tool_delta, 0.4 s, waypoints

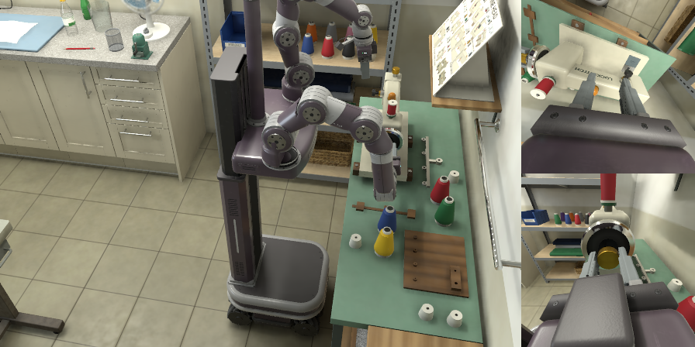R 402 1202 1441, 21 -1 98, 96 -19 -21, 37. L 346 1041 1699, 14 99 1, 5 -2 100, 43. Base. Camera 1418, -3 67 74, 100 4 0

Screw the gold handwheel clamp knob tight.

R499500501500500597490 L500500500 B500500500
